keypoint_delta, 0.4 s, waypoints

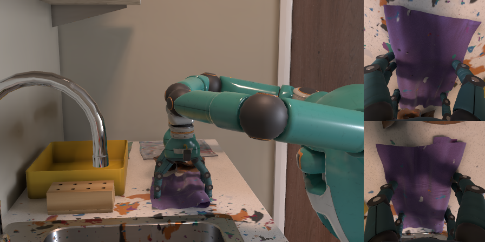R -6 394 1221, 2 100 0, 99 -2 11, 114, tips 0 -65 147, 12 66 148, -12 66 148. L 0 396 1113, 1 100 0, -99 1 -10, 117, tips 0 67 145, 12 -66 147, -12 -67 147. Base. Camera 412, 0 18 98, 100 1 0

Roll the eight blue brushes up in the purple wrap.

R485502499507501500498499499t500500500i500499500m500499499 L486501498497501500505500501t500501500i500500500m500500500 B500500500
